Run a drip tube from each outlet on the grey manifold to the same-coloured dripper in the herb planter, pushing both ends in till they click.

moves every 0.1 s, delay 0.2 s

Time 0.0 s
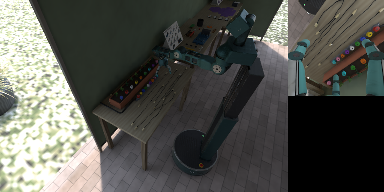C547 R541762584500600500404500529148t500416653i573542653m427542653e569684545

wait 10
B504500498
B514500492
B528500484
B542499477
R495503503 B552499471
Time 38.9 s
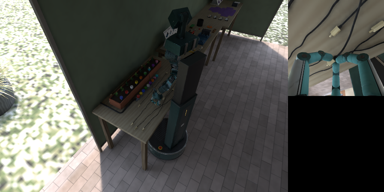C547 R528818523502599490597495476010t500481637i508504635m489506635e579758581

R488494495489521484500i488493490m512493490
R486491496486519485500t500515491
R485488497483518487500i489494489m512493490
R483485499480517490500t500516490i488493488m513493489
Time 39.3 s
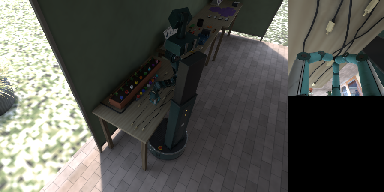C547 R524815520519595477582471450008t500481637i506503635m490506635e583764559

R482482500478516492500m513492488
R482479502476515495500t500517490i487493487m514492488
R482477504475515498500
R482475507475516502500t500518489i486492486m515491487
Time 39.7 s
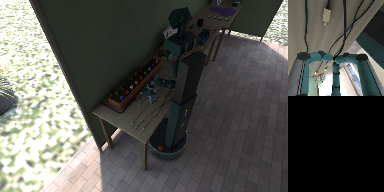C547 R517809519524581446562444445008t500481637i506503635m490506635e578768542

R483473510476516504500t500518488i485492485m516491486
R485472512476516506500
R485470513476516507500t500519487i485491483m517490484
R487469516477516508500
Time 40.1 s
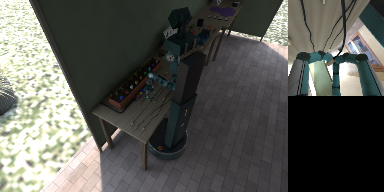C547 R509798521508556417552427455008t500481637i506503635m490506635e571769533

R489469518478516509500t500520486i484491482m517490483
R491469520478517510500
R492468522479518510500t500521486i483490482m518490482
R495468525479518510500
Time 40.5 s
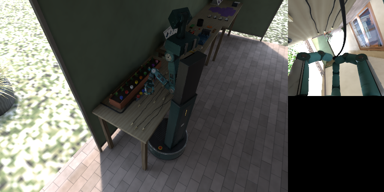C547 R503784527482525405552421469007t500481637i505503635m491505635e566770528

R497469526479517510500t500522485i482490480m519489481
R500471529478518510500
R502472531478518510500t500523483i482489478m520488479
R505474532478517509500
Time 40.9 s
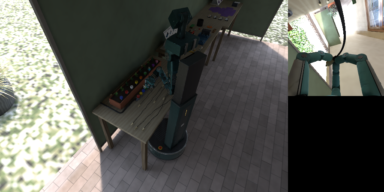C547 R500769537456492410558421479007t500481637i505503635m491505635e561770525

R507476534478517509500t500524483i481489477m521488478
R509479536477517508500
R511482538476516508500t500524482i480488475m521487476
R514486539475515507500
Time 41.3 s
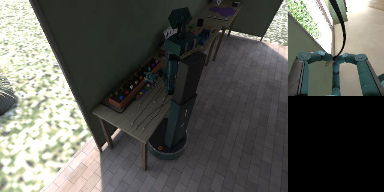C547 R501757552439460432564424487007t500481637i505503635m491505635e556769523

R516490541475514506500t500525481i479488474m522487475
R517495542474513506500
R518499543474512506500
R518504543473511505500
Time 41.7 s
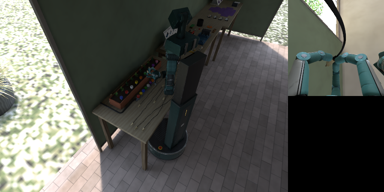C547 R507750569432435466570429498007t500481637i505503635m491505635e552769523

R519509543473509504500
R519515543472508503500
R519519542471507503500
R517523541471507502500
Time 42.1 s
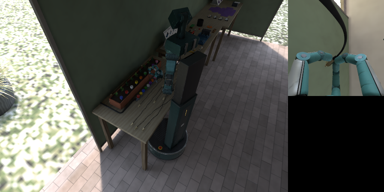C547 R515751588435424504576436513006t500481637i504502635m492505635e550770526

R516527541471506501500
R516533540471505501500
R515537539471504500500
R513540538471503499500
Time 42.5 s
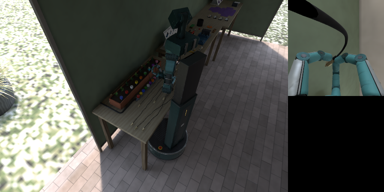C547 R523761607440431541580448530006t500481637i504502635m492505635e550771530

R512543536470502498500
R512546534470502497500i481488475m521487476
R511548532471502496500i481487475m521486476
R509547529473501495500i481487475m521486476
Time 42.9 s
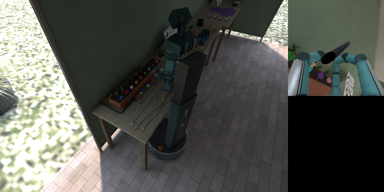C547 R529779624442455568582464545006t500481637i504502635m492505635e552771537

R506545526475501494500i481487475m521486476
R502537521481501494500i481487475m521486476
R498527516488500495500i481487475m521486476
R498514509494500497500i481487475m521486476
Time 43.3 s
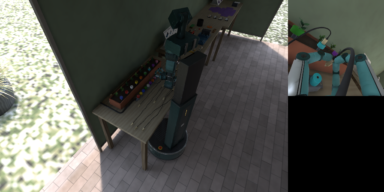C547 R533799637442488581581479555006t500481637i504502635m492505635e557771547

Ri481487475m520486476
Ri481487475m520486476
Ri481487474m520486476
Ri481487474m520486476
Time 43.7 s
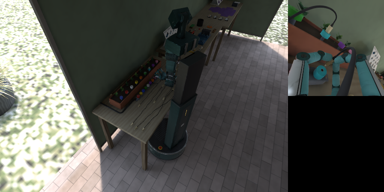C547 R533807641442500581580482557006t500481637i504502635m492505635e558771552

Ri481487474m520486476
Ri481487474m520486476
Ri481487474m520486476
Rt500526480i481487474m520486476
Ri481487474m520486476
Ri481487474m520486476
Ri481487474m520485476
Ri481487474m520485476
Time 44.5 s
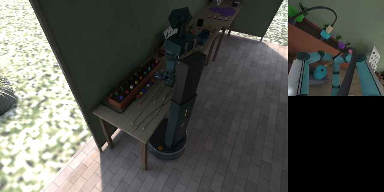C547 R533807641442500581580482557006t500481637i504502635m492505635e558771551

Ri481487475m520485477
Ri481487475m520485477
Ri482486475m520485477
Ri482486475m520485477
Ri482486475m520485477
Ri482486475m520485476
Ri482486475m520485476
Ri482486475m520485476
Ri482486475m519485477
Ri482486475m519485477
Ri482486475m519485477
Ri482486475m519485477
Ri482486475m519485477
Ri482486475m519485477
Ri482486475m519485477
Ri482486475m519485477
Ri482486475m519485477
Ri482486475m519485477
Ri482486475m519485477
Ri482486475m519485477
Ri482486475m519485477
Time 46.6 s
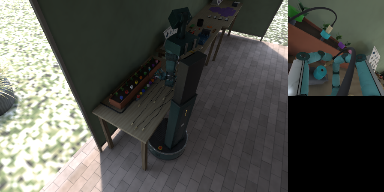C547 R533807641442500581580482557006t500480637i504502635m492505635e558771551

Ri482486475m519485477
Ri483486475m519485477
Ri483486476m519485478
Ri483486476m519485478
Ri483486476m519485478
Ri483486476m519485478
Ri483486476m519485478
Ri483486476m518485478
Ri483486476m518485478
Ri483486476m518485478
Ri483486476m518485478
Ri483486476m518485478
Ri483486476m518485478
Ri483486476m518484478
Ri483486476m518484478
Ri483486476m518484478
Ri483486476m518484478
Ri483486476m518484478
Ri483486476m518484478
Ri483486476m518484478
Ri483486476m518484478
Ri483486476m518484478
Ri483486477m518484479
Ri484486477m518484479
Ri484486477m518484479
Ri484486476m518484478
Ri484486476m518484478
Ri484485477m517484479
Ri484485477m517484479
Ri484485477m517484479
Ri484485477m517484479
Ri484485477m517484479
Ri484485477m517484479
Ri484485477m517484479
Ri484485477m517484479
Ri484485477m517484479
Ri484485477m517484479
Ri484485477m517484479
Ri484485477m517484479
Ri484485477m517484479
Ri484485477m517484479
Ri484485477m517484479
Ri484485477m517484479
Ri484485477m517484479
Ri484485477m517484479
Ri484485477m517484479
Ri484485477m517484479
Ri485485477m517483479
Ri485485477m516483479
Ri485485477m516483479
R500502499501500499500i485485477m516483479
R501505498504500498500i485485477m516483479
R501508497506500497500i485485477m516483479
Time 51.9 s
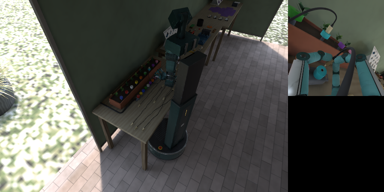C547 R533807641442500581580482557006t500481637i504502635m492505635e558771551

R501508498i485485477m516483479
R500507499i485485477m516483479
R500506500i485485477m516483479
R500506500i485485478m516483480
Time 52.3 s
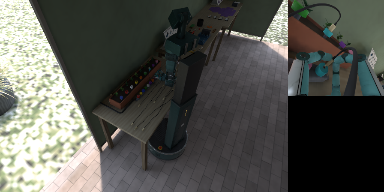C547 R533810640442497581579476556006t500481637i504502635m492505635e559770552

R500508500i485485478m516483480
R500511501i485485478m516483480
R499513501i485485478m516483480
R499514501i485484477m516483480
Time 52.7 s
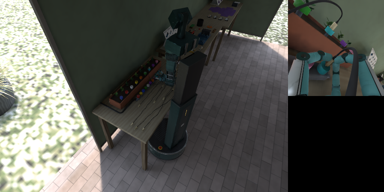C547 R533811640442496581579476556006t500481637i504502635m492505635e559770554

R499512501i485484477m516483480
Ri479488473m521488475
R499512500
hold
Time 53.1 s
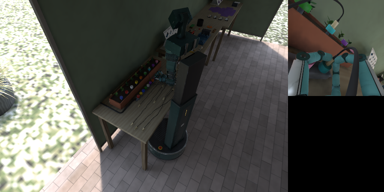C547 R533813640442495581580476556006t500481637i504503635m492505635e561769557

hold
R499507500
R499503500t500520486i483490480m517490482
R500502499t500507496i493496494m507496495
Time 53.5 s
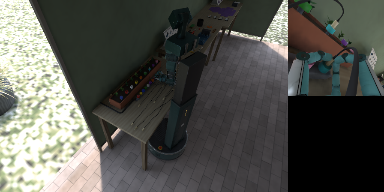C547 R533813640442495581580476556006t500481637i504503635m492505635e561770557

Rt500499500i501500500m500500501
R501501498t500499500i501501500m499501500
R502500497t500499500i502501500m498501500
R502499498t500498499i502501499m498501499
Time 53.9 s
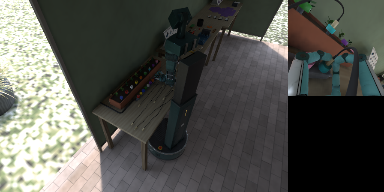C547 R533813640442497581579476556008t500479637i505503636m492505635e560770555

Rt500495499i506504499m494504500
Rt500494499i513507500m491505501
R500500499t500497500
Rt500502500i508504501
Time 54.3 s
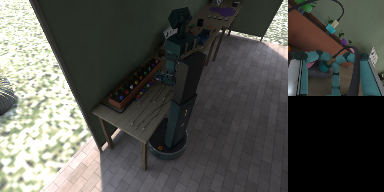C547 R534813639442497581579476556017t500475637i509505635m488507635e560770554

Rt500504500
Rt500504500
R501499499t500501500i502501501m497502501
R503497495
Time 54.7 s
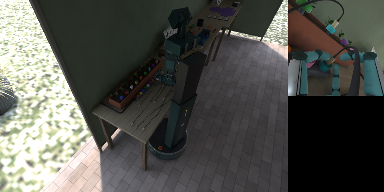C547 R534813639442497581579476556028t500476637i519511636m482511636e560770554

R506494490t500496500i504502500m496502500
R509492486i504502500m497502500
R512490484
R513489483t500495500i505503500m495503500
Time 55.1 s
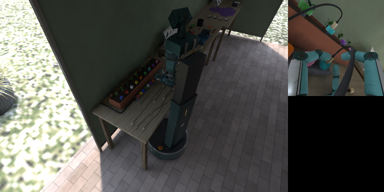C547 R536811636442497581579476556033t500475637i521512636m478512637e559771552

R514489481499501500500t500497500i503502500m497502500
R516491478496503501500t500497500i503502500m497502500
R516492477492506502500t500498500i502501500m498501500
R514493480484511503500t500495503i504502503m496502503
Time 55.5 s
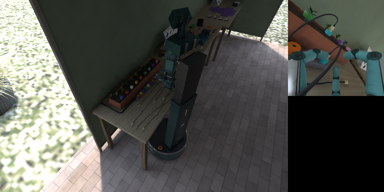C547 R542807628443499582580477555043t500470637i526515636m474515637e556771545

R512493483479515504500t500495504i505503505m495503505
R510494486477517504500t500493508i506504508m493504508
R508494489476517504500t500497504i503502504m497502504
R507494492476518505500t500495508i506503509m494503509
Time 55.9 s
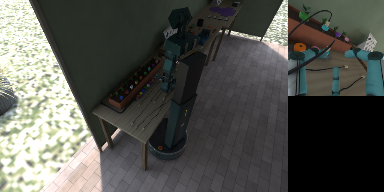C547 R548804620457517589589493545053t500465640i530517640m470517640e547771534

R507494493476518505500
R507494495476517505500i503502505m497502505
R506494497476517504500
R505494500476517504500
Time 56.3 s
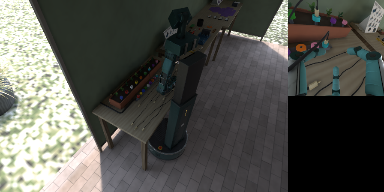C547 R551803617477546586597511520067t500460649i537521650m463521650e538768524

R504494502476517505500t500498501
R503494504476517505500
R501495506476518504500
R500495508476518504500
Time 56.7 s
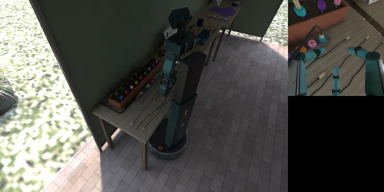C547 R554801616492573568598519491068t500458650i537521650m463521650e539767520

R500495509476517505500
R500495510476517505500
R499496511476517505500
R498497512477516504500
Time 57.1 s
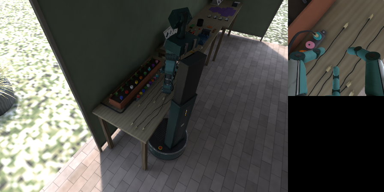C547 R554799619501592540591516461069t500457650i537521650m463521650e549770528

R498497511480515504500
R498497510485511503500
R499498508490507502500
R499498504
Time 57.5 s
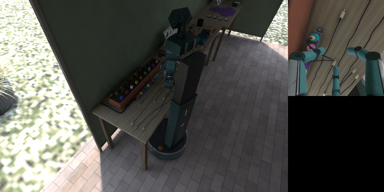C547 R554798623501599510578506438069t500457650i537521650m463521650e555771547

R500499501499501500500
R500500499
hold
hold
